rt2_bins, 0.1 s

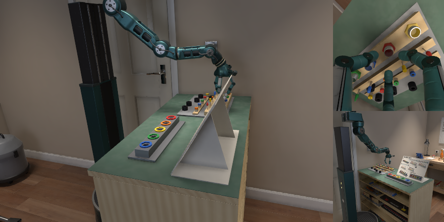R 643 143 977, 0 0 -100, -92 -39 0, 44, tips 0 -30 152, 26 15 152, -26 15 153. Base. Camera 905 -1141 1332, -41 85 -33, 91 42 -7

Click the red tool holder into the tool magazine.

0 128 127 120 128 128 128 197 128 128 128 128 128 128 128 128 128 128 128 128
